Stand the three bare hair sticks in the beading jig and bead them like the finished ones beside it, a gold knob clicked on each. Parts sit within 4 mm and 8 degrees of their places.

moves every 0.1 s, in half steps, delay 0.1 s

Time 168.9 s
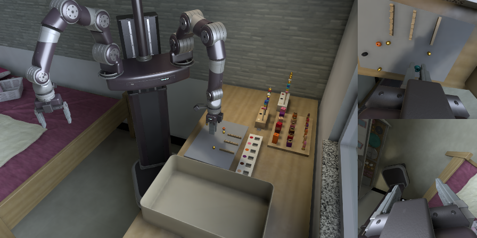C536 R362668473501600500404501473094e386562515 L538717515500600500459500409017e533591521

L591446539e540458573
L589446541e535462568
L590446543
L590448543
L592448543
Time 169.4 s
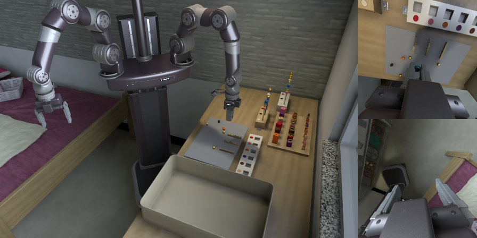C536 R362668473501600500404501474094e386562515 L560704525500600500459500409017e544580538

L589448541
L592446543
L590448543
L592450545
L594454545
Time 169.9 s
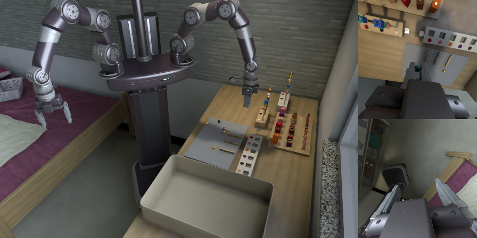C536 R362668473501600500404501473094e386562515 L583691536500600500459500409017e550574551

L594466545
L594476545
L579488538500500498500
L558496528
L531500516
